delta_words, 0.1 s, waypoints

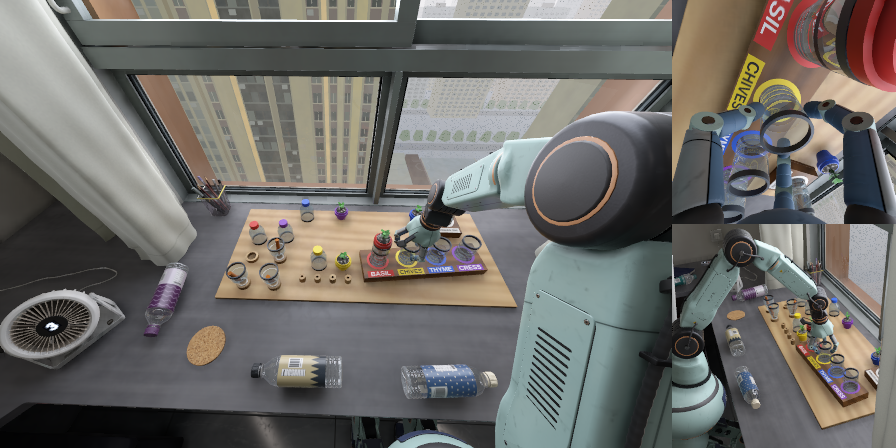R 242 592 427, -7 99 14, -7 -15 99, 51, tips 0 -33 146, 29 16 146, -30 17 147. Base. Camera 691, 0 74 67, 100 0 0

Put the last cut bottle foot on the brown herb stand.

R down 1 tipaway 0 close 15t500504499i495497498m505497499 B500500500
